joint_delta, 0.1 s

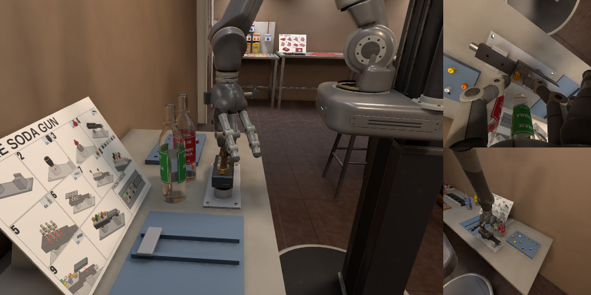R joints 10 22 25 135 -28 31 -101, 421 90 132, 0 0 -100, -58 82 0, 25, tips 0 -26 176, 30 125 157, 0 23 178, -30 123 159. Torso joints 761. Base. Camera 298 879 451, 15 -91 -39, -98 -17 2

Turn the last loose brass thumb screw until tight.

R558512562499453513294501t500500500i500499501m500500500r500502498 B500500500
